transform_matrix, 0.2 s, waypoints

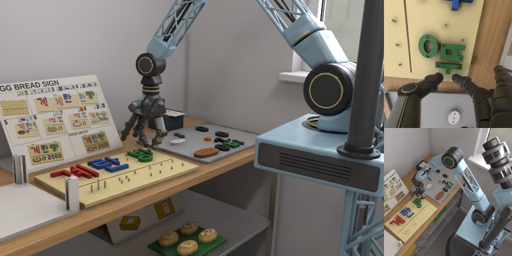R 684 27 55, 0 1 -100, 100 -9 0, 19, tips 0 -23 176, 30 109 169, 0 19 179, -30 111 167. Camera -266 1140 490, 55 -80 -25, -82 -58 3
matrix: 0.094 0.996 0.002 0.684 0.996 -0.094 0.009 0.027 0.009 0.001 -1.000 0.055; gripper: 0.019; thumb: 0.000 -0.023 0.176; index: 0.030 0.109 0.169; middle: 0.000 0.019 0.179; ring: -0.030 0.111 0.167

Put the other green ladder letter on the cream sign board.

matrix: -0.097 0.995 0.000 0.674 0.995 0.097 0.009 0.011 0.009 0.001 -1.000 0.075; gripper: 0.038; thumb: 0.000 -0.034 0.176; index: 0.030 0.123 0.159; middle: 0.000 0.030 0.179; ring: -0.030 0.123 0.158
